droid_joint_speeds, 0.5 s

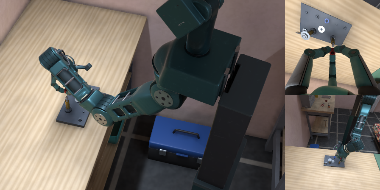R joints 5 35 92 -44 -114 -120, 535 -112 144, 0 -1 -100, -3 100 -1, 11, tips 0 -13 152, 12 7 152, -13 7 152. Torso joints 668. Base. Camera -150 828 1432, 24 -61 -75, -91 -42 5

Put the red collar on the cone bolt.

[-0.01, 0.00, 0.00, 0.00, -0.01, -0.02, 1.00, 0.000, 0.000, 0.000, 0.000, 0.000, 0.000, 0.000, 0.000, 0.000, 0.000, 0.000, 0.000, 0.000]
